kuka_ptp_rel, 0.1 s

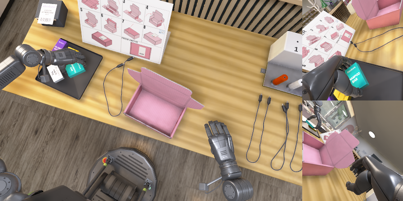R joints 19 58 -19 111 89 -31 -39, 499 -229 1024, 53 32 -78, 47 66 59, 36, tips 15 21 124, 21 72 126, 4 72 125, -12 73 122, -27 75 109. L joints 49 76 -57 88 100 -49 -33, 468 431 926, 0 0 -100, -82 57 0, 75, tips 16 1 125, 21 -89 125, 4 -89 125, -13 -89 122, -27 -87 109. Torso joints 343. Base. Camera 333 -74 1823, 19 12 -97, 50 -86 -1

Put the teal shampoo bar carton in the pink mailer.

R: PTP_REL {A1 -0.06, A2 0.03, A3 0.05, A4 0.00, A5 0.09, A6 0.02, A7 -0.08}
R: GRIP(36.3)
L: PTP_REL {A1 1.47, A2 0.84, A3 0.16, A4 4.04, A5 -3.79, A6 -0.67, A7 7.37}
L: GRIP(59.9)
